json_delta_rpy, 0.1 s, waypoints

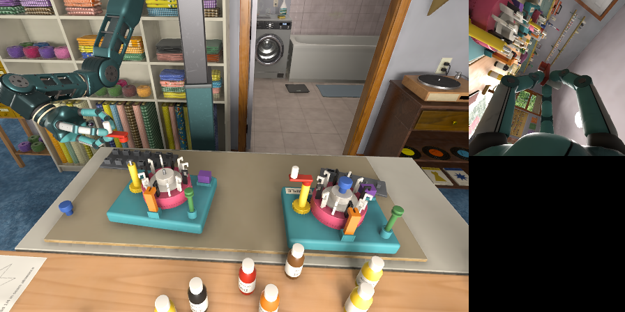R 95 520 233, -94 33 -6, -5 4 100, 13, tips 0 -13 152, 13 7 152, -13 8 152. Base. Camera -168 1089 559, -8 -80 -59, -100 10 0

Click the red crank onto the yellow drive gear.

{"arm": {"position": {"x": 0.0, "y": -0.3, "z": -35.6}, "rotation": {"roll": -0.6, "pitch": -2.8, "yaw": -0.3}, "grip": 0.00, "thumb": {"thumb_x": 0.0, "thumb_y": 12.8, "thumb_z": -6.3}, "index": {"index_x": -18.9, "index_y": -9.4, "index_z": -11.4}, "middle": {"middle_x": 19.0, "middle_y": -9.5, "middle_z": -11.9}}, "base": {"forward": 0.1, "left": 0.0, "turn_left": 0.0}}
